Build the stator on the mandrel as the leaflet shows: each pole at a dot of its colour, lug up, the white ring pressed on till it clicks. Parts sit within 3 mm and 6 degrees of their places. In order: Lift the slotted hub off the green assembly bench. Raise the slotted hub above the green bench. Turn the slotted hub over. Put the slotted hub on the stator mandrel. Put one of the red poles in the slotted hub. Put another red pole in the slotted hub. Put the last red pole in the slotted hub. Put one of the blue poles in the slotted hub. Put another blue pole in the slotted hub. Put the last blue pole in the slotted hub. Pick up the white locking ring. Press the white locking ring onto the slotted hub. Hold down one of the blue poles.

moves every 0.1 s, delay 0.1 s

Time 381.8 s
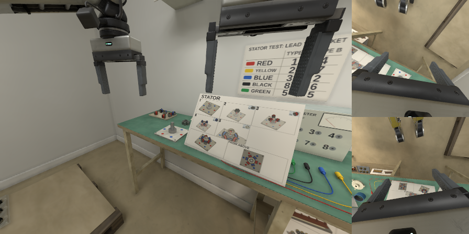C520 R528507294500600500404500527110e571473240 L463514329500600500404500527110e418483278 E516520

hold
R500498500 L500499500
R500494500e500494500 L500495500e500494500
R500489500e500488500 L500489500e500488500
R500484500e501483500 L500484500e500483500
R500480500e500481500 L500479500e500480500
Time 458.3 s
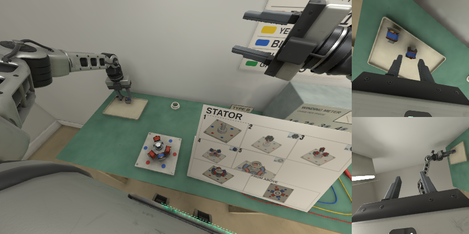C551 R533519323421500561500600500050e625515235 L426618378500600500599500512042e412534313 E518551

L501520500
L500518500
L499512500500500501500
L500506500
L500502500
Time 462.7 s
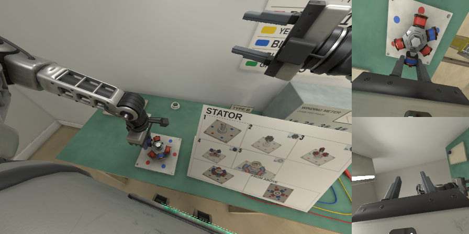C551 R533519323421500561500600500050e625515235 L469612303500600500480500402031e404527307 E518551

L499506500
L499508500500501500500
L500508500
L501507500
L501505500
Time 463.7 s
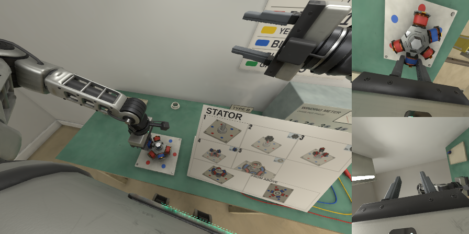C551 R533519323421500561500600500050e625515235 L470617303500600500479500402031e405530308 E518551

L500509500
L500508500
L500506500
L500503500500500500510
L500501500500500500505
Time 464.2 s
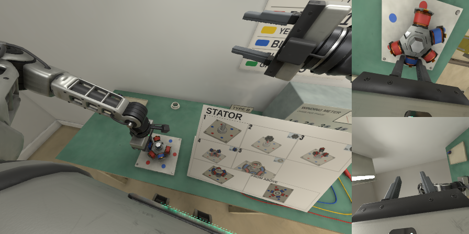C551 R533519323421500561500600500050e625515235 L470621303500600500479500402039e406532309 E518551

hold
hold
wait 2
L500491500
L499481501500499500500
L494469508500495499500
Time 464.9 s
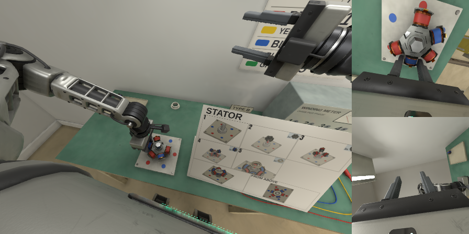C551 R533519323421500561500600500050e625515235 L470618303500600500479500402036e404530308 E518551

L488462517500490498500
L479474531499482497500
L471490543499475496500
L467498550500471496500
L466500551501470496500
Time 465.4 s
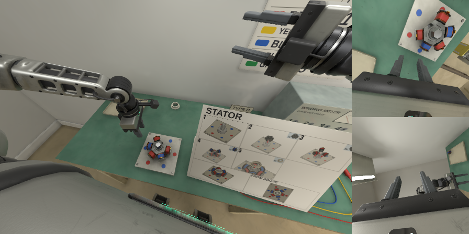C551 R533519323421500561500600500050e625515235 L459606319506600500511500401036e391526295 E518551

L466500550502470496500e491498487
L465500550502471496500
L466500551502471496500
L466501551503470496500
L465500551504471497500
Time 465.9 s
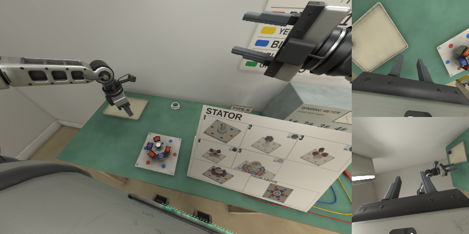C551 R533520323421500561500600500050e625516235 L440606347511599508563499422036e388527292 E518551

L465500551504471497500
L465500551504471498500
L465500551505471499500
L465500551505471499500e518501521
L466503549505472499500e524503523
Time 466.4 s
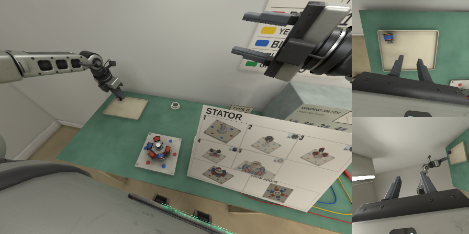C551 R533520323421500561500600500050e625516235 L420606374508597521595499468036e395528300 E518551

L475512537504479500500
L485521522502487500500
L493520511502494501500
L498514503501498501500
L501508500
